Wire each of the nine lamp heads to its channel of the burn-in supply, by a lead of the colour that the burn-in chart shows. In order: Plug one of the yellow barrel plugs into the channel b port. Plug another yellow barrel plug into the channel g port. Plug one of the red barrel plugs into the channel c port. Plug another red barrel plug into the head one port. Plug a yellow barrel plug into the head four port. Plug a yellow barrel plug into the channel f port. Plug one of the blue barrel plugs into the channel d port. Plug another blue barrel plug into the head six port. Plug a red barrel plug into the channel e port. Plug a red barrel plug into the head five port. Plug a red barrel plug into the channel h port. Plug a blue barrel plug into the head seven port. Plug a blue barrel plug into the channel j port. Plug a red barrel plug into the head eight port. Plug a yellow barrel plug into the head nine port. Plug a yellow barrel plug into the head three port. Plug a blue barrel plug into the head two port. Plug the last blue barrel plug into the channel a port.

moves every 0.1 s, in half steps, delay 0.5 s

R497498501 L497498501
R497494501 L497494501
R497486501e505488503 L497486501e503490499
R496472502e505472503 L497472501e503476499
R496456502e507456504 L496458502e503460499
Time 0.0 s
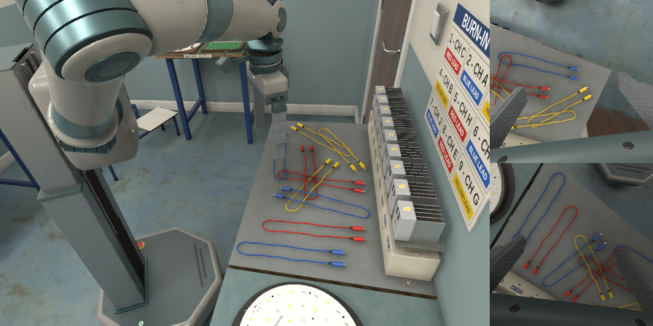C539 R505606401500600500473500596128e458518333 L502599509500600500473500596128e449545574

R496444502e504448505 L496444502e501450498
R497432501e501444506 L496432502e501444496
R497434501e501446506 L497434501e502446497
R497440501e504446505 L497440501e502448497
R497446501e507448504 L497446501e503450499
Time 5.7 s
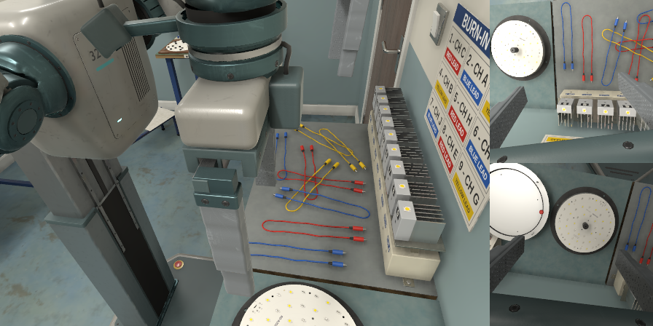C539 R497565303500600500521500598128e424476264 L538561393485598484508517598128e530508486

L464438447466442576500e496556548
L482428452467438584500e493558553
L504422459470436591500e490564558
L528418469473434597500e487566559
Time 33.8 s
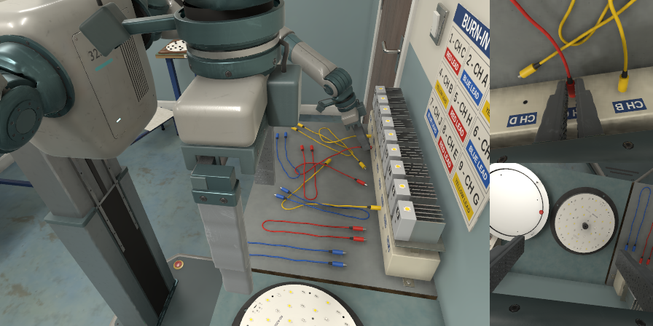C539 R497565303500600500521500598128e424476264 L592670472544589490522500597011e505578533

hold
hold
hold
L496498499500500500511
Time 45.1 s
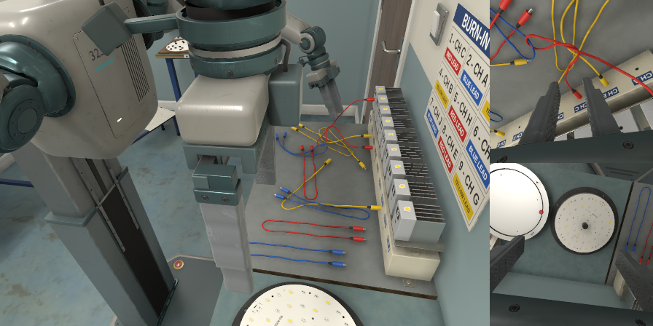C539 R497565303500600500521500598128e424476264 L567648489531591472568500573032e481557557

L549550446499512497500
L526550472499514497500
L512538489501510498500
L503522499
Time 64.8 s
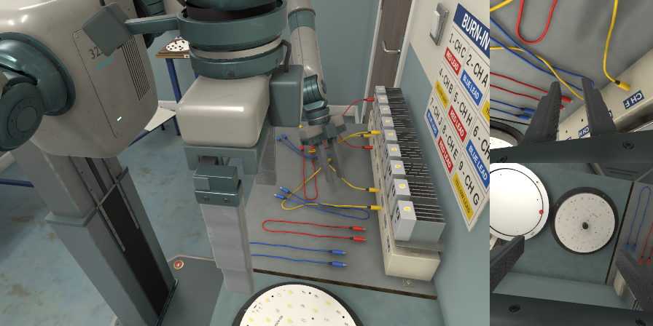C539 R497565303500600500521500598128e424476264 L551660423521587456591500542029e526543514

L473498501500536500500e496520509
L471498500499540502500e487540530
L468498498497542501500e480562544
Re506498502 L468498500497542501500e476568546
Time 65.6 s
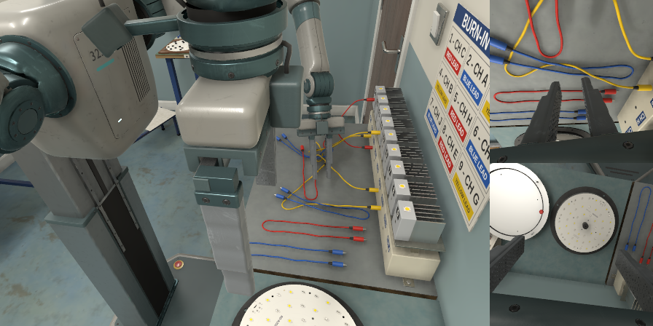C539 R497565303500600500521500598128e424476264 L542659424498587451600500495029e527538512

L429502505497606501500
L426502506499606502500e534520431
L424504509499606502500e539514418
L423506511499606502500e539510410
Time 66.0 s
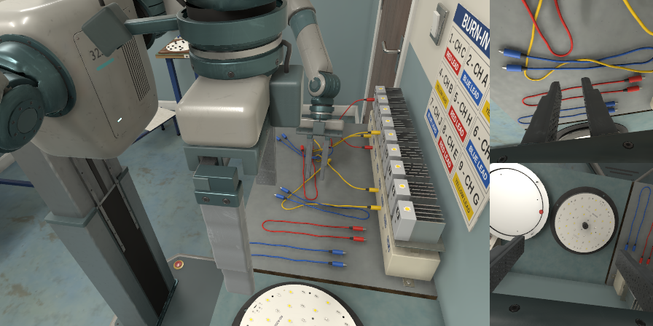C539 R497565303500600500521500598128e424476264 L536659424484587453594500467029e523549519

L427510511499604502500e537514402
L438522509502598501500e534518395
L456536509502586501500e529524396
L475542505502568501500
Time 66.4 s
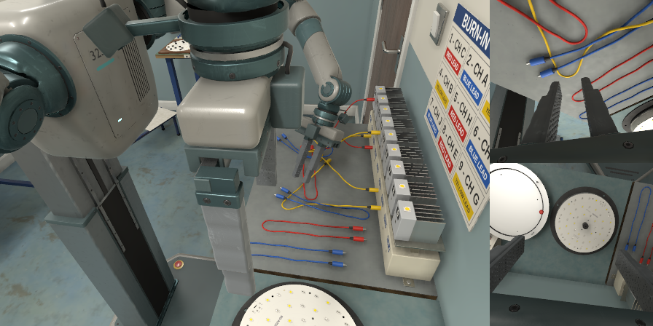C539 R497565303500600500521500598128e424476264 L525660425459586469559499420029e526555512

L488538504500546500500
L495526504500526500500
hold
L501502503
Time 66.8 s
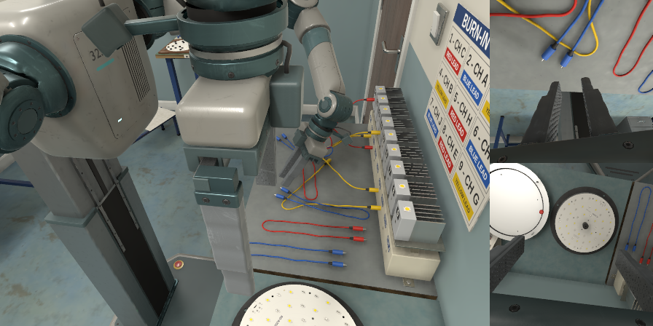C539 R497565303500600500521500598128e424476264 L513662427448586498502499400029e532557497

hold
hold
L500500500498502499496
L504510501499516497500
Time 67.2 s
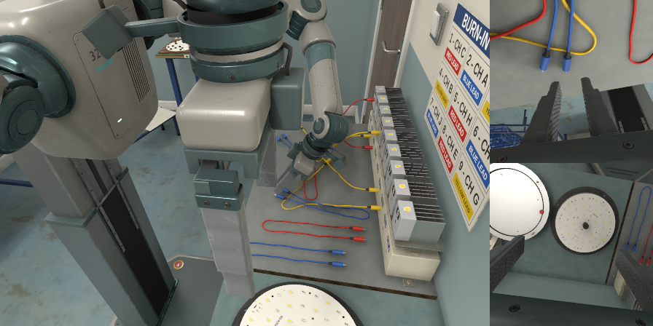C539 R497565303500600500521500598128e424476264 L510668427450585516470500405029e535561485

L508522498499530497500
L510536500499534497500
L508542498499528497500
L504538501
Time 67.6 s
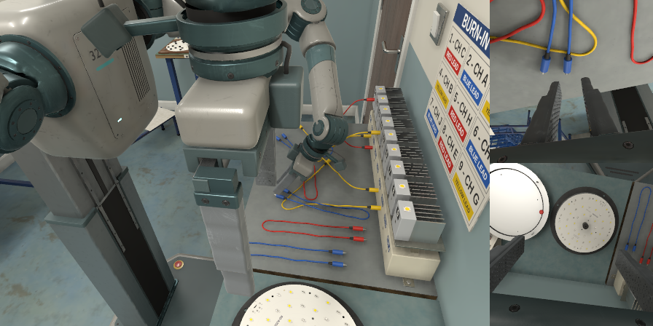C539 R497565303500600500521500598128e424476264 L510669427450585516468500405029e535561485

L502530501
L501518503
Le500504493
hold
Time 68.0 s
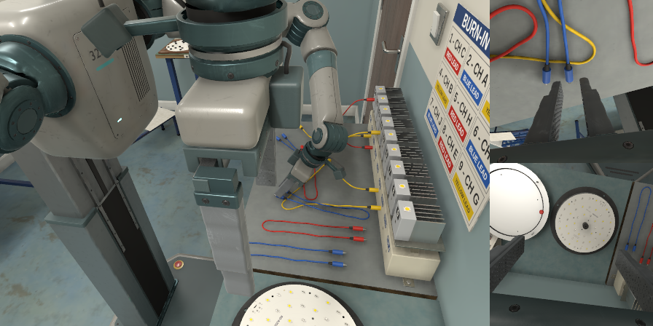C539 R497565303500600500521500598128e424476264 L511673427454586523454500411025e536563480

hold
L497500501500502500500
L496500502500502500475
hold
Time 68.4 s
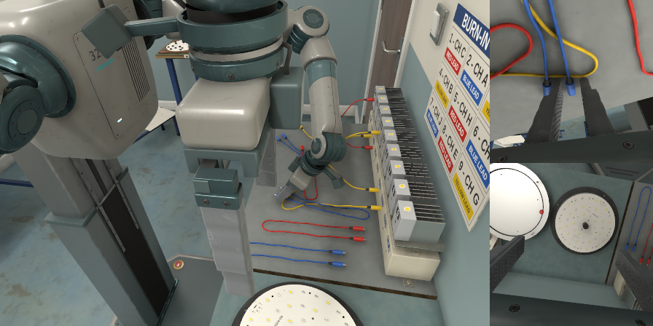C539 R497565303500600500521500598128e424476264 L512678427456586525450500413025e535567476

L498498503
L499498502
hold
hold
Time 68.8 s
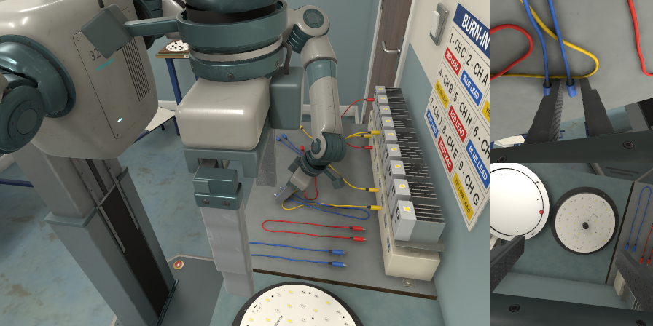C539 R497565303500600500521500598128e424476264 L512678427456586526450500414025e535567476

L499476502500488500500
L501454503500472500500
L507434507499452502500e498460564
L514430512499434504500
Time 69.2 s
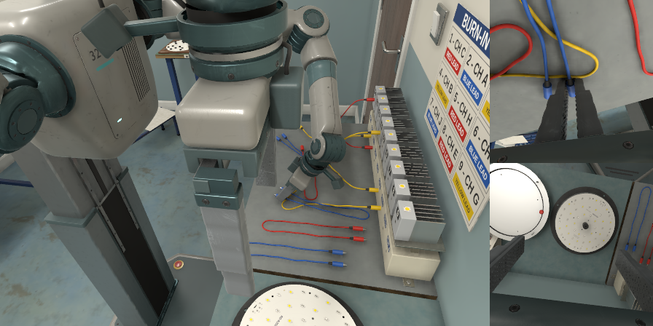C539 R497565303500600500521500598128e424476264 L512678427456586526449500414011e535567476

L524426514500416507500
L531428518502402508500e467468627
L539428521499394509500e455466638
L544430525497392508500e445466639
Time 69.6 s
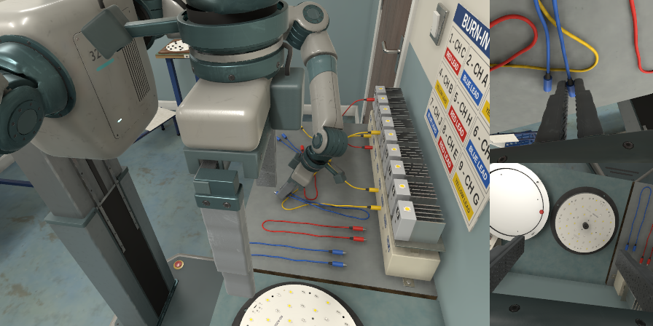C539 R497565303500600500521500598128e424476264 L512674427454586522458500409011e535565478

L548432525496390507500e434470637
L551436525494390508500e424472634
L556438528493390507500e416472629
L561440531494390506500e412470619
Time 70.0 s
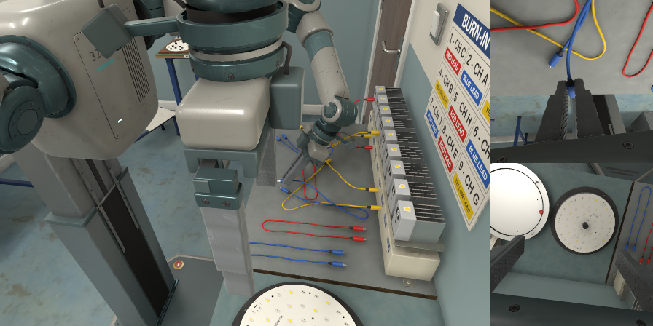C539 R497565303500600500521500598128e424477264 L516662429447585497506500400011e532558496

L566444535495390504500e414464606
Re505504503 L567450536493392503500e419464588
L567458536494402501500
L564468534496414499500
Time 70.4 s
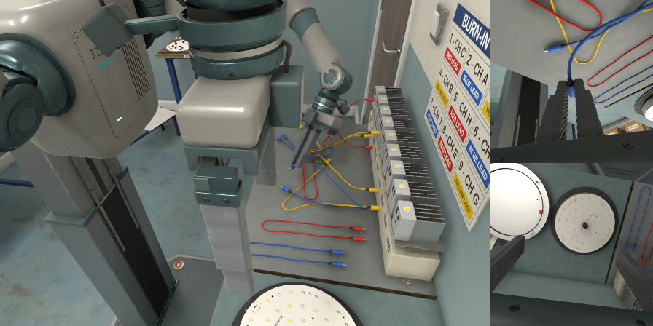C539 R497565303500600500521500598128e424476264 L525651433457582462566500425011e522552520

L563478533497422501500
L564484534497428501500e475484519
Re504500501 L566490535499434502500e478504519
Re504500501 L567496536500436500500e478528519
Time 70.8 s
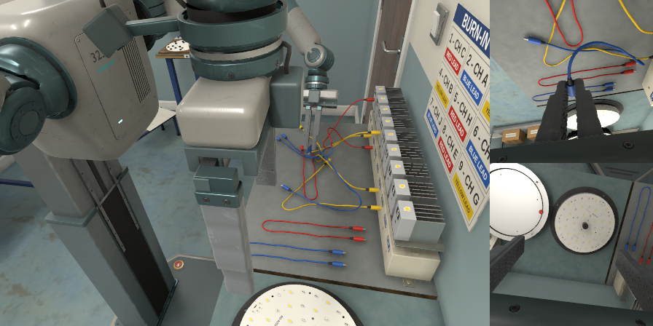C539 R497565303500600500521500598128e424477264 L537642439488580441598500480011e507546540

Re504496498 L569504537500434500500e480548515
L575518543503430499500e486568507
L581528545503426499500
L580552546503424502500
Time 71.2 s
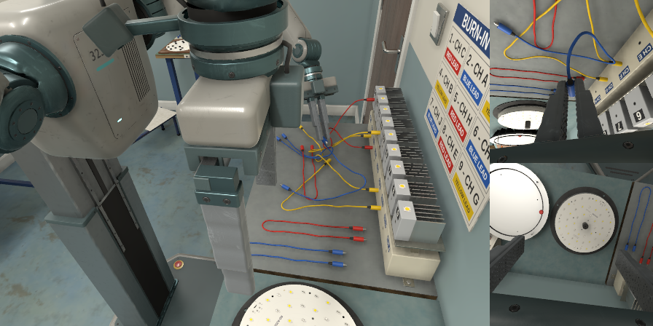C539 R497565303500600500521500598128e424476264 L548638445516579440597500526011e499541546

L571586541507424504500
L555610530507434507500
L539616514507448507500e554574438
L535604502504458508500e549568439
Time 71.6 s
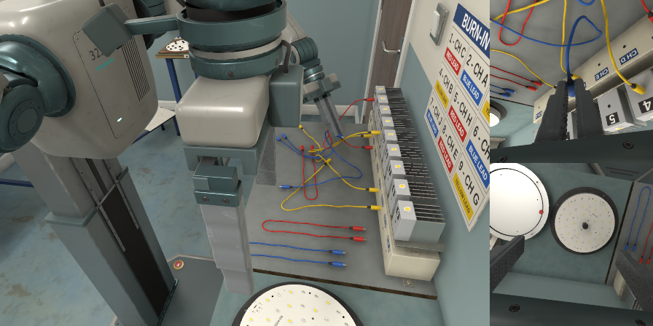C539 R497565303500600500521500598128e424476264 L560640452536580451580501560011e495548549

L542582492504462505500e549560434
L548556489502464504500e545548436
L548536489502468501500
L536520493502478501500
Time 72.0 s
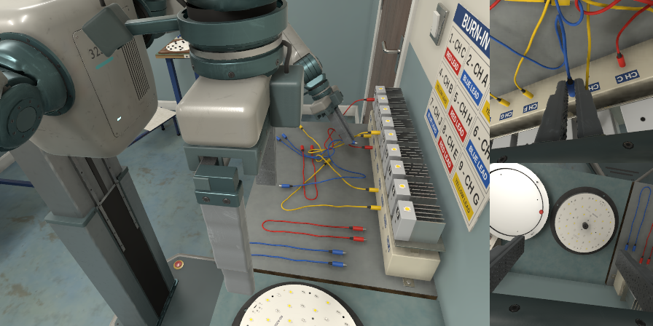C539 R497565303500600500521500598128e425476264 L572654458549582472549501587011e499560544

L519508496500488500500
hold
hold
hold
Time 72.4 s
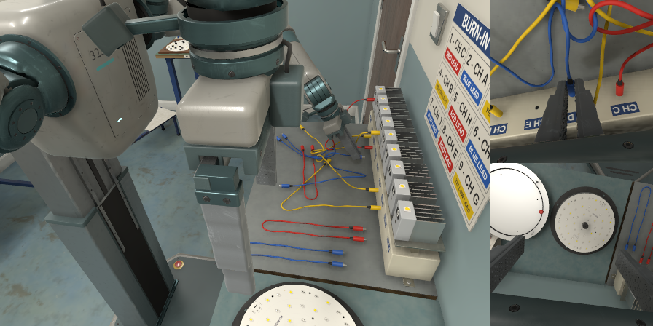C539 R497565303500600500521500598128e424476264 L580668457551585484528501596011e507570534

hold
hold
hold
L498498499
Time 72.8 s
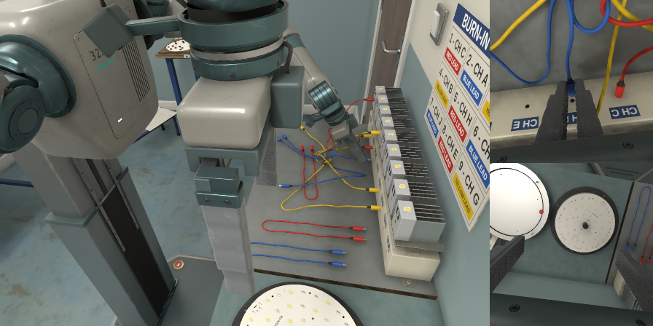C539 R497565303500600500521500598128e424476264 L583670456552585488521500598011e511573529

L499498497
hold
hold
hold
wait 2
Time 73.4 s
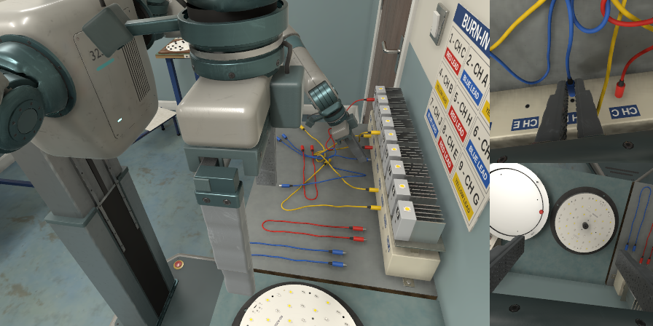C539 R497565303500600500521500598128e424476264 L583670456552585488521500598011e511573529

L504498498501502498500
L509498497
L513498495
L515498496
L515498496
L515498496
L517496497
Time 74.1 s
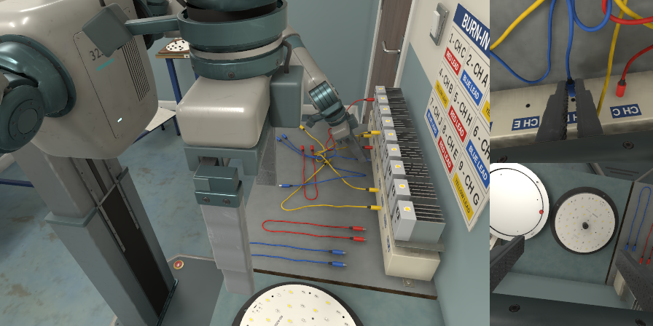C539 R497565303500600500521500598128e424476264 L584670456552584488522500598011e511573529

L519496496
L522496496
L522496496
L522496496
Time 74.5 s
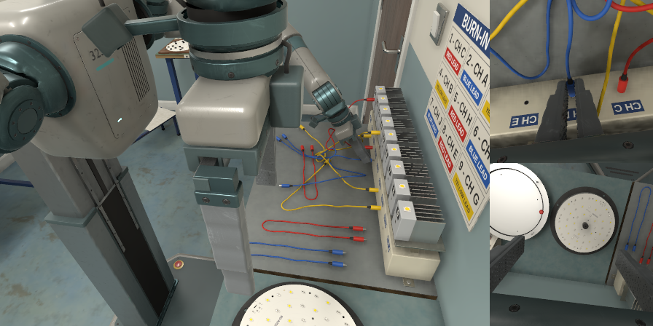C539 R497565303500600500521500598128e424476264 L586670455552585488522500598011e512573527

L514496497
L504498501
L496498502
L494498501
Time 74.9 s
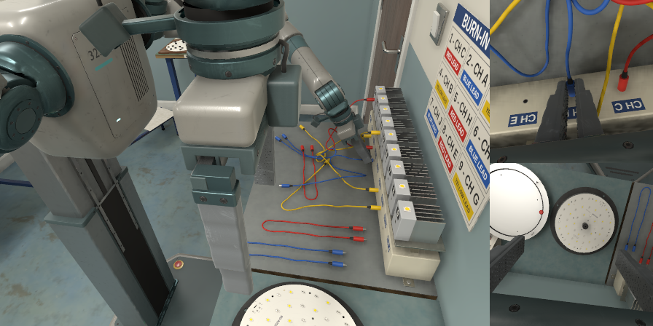C539 R497565303500600500521500598128e424476264 L587670455551585488522500598011e513573526

hold
hold
hold
hold
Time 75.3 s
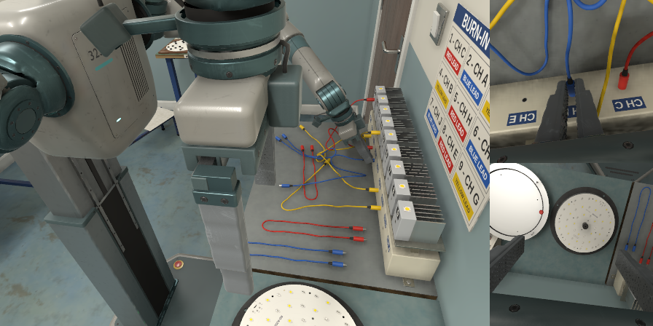C539 R497565303500600500521500598128e425477264 L588670455551585489522500598011e513573526

L496498499500500500511
hold
hold
hold
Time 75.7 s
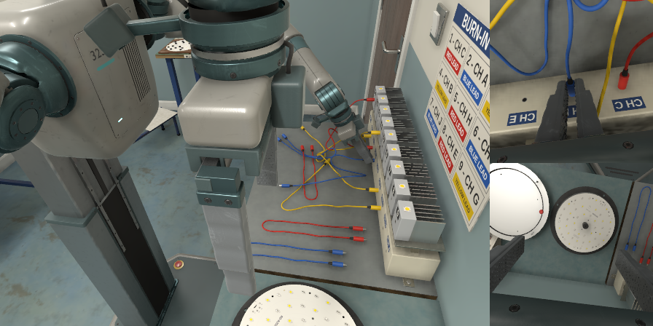C539 R498565303500600500521500598128e424476264 L588670455552584488522500598011e513573527

L496496502
L488482504
L477462506e494474520
L466446508500502500500
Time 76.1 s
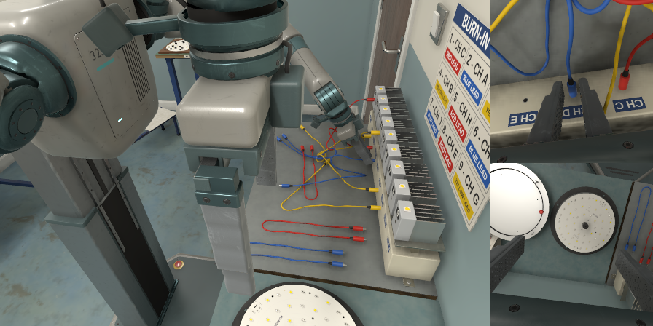C539 R497565303500600500521500598128e424476264 L588670455553584488522500598022e513574527

L454436510500504500503
L442422511500508500500
L428410514500514500500
L415400512500522500500
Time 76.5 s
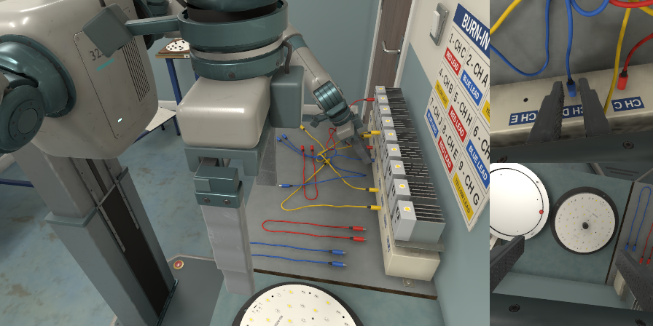C539 R497565303500600500521500598128e424477264 L587669455553584489522500598022e512573527

L402398509501532503500
L393400498502550504500e438430567
L388408487504566505500
L394430472503582507500
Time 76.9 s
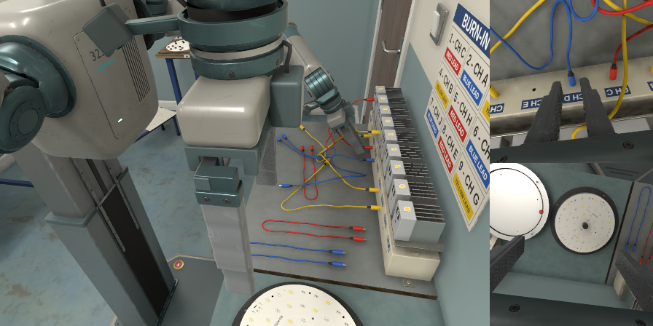C539 R497565303500600500521500598128e424477264 L579658457552584487525500597025e509567534

L403456461503592507500
L418482457503596507500e493466507
L430498457504596505500e513476492
L439514461505596503500e533484476
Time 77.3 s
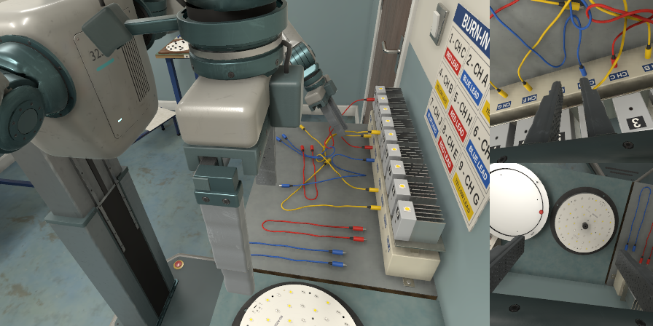C539 R497565303500600500521500598128e424477264 L562641458548585477545499589025e499558545

L441524465505598503500e542494470
L444532469504600501500e549504463
L441538472504602501500e559508453
L442548475503606499500
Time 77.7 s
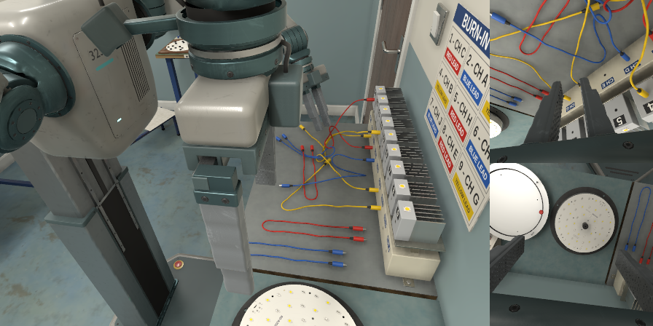C539 R497565303500600500521500598128e424477264 L547634452528587459584499555025e491549552

L442552478503608499500
L444556479504608498500
L445558482504608498500e575532413
L447562486502608497500e574528408
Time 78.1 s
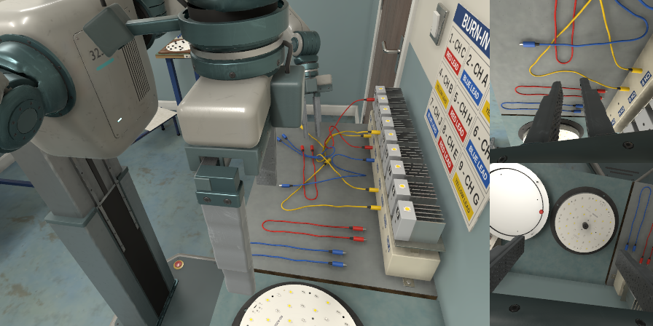C539 R497565303500600500521500598128e424476264 L537638446501589454600500500025e497547548

L447564489502608497500
L452566492502606497500
L461570493501598498500
L473568497501584498500
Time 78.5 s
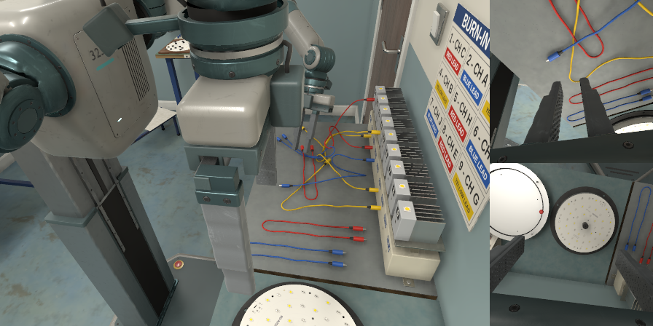C539 R497565303500600500521500598128e424476264 L528647442474590464581500441025e508551537

L487560498501564498500e533534426
L493542500499544497500e523518448
L496524502
hold
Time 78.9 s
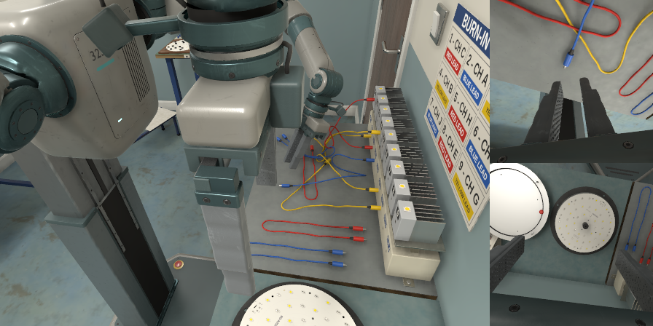C539 R497565303500600500521500598128e424477264 L519659440459590487530500405025e520557522

L499502502500502500500
hold
hold
L501514498501502498500
